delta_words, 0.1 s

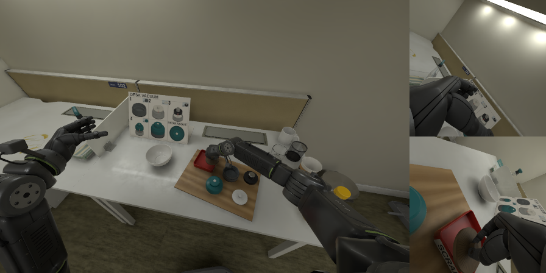R 40 640 493, 8 95 31, -97 1 22, 2, tips 13 29 104, 13 50 105, 6 38 53, -8 35 48, -18 35 43. L -299 260 310, 65 11 75, 76 -4 -65, 81, tips 13 10 103, 18 -89 104, 3 -89 105, -11 -90 102, -24 -88 86. Base. Camera 719, 0 69 72, 100 0 0

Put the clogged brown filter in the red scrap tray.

R left 30 down 1 away 18 ccw 2 close 2t501512496i502489496m500500500r499501499l500500500 L right 0 tipaway 0 B500500500
